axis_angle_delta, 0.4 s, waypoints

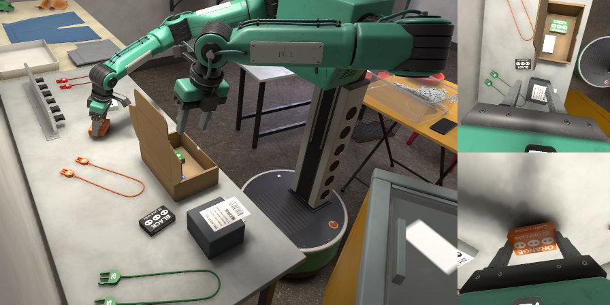R 799 -341 28, 21 -14 -97, 57 82 0, 84. L 698 207 313, 15 -20 -97, -99 -3 -14, 50. Base. Camera 1004 778 744, -46 -64 -62, -83 55 5

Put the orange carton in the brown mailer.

right position: -1.4 1.4 7.1; rotation: 0.00 0.00 1.00 5.9; gripper: 8.1
left position: 0.0 0.0 0.0
base: 0.0 0.0 0.0
